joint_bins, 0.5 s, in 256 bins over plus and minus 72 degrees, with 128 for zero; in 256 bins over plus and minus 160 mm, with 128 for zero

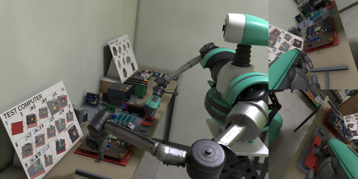R joints 62 99 -100 102 139 -41 -110, 301 -426 835, 13 -3 -99, 30 95 1, 26, tips 16 19 107, 16 75 107, 7 44 74, -10 40 66, -22 39 60. L joints 60 47 -54 81 98 -75 -56, 526 194 967, 0 0 -100, -18 98 0, 8, tips 18 -30 107, 18 -64 108, 7 -44 74, -10 -41 66, -22 -39 60. Torso joints 318. Base. Camera 434 1057 1565, -1 -94 -35, -99 -3 10

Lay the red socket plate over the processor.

128 127 127 127 129 129 127 51 129 132 128 129 124 129 128 128 128 128 128 128 128 128 128 128 128 128 128 128 128 128 21 128 128 128 128 128 128 128 128 128 128 128 128 128 128 128 128 128 128 128
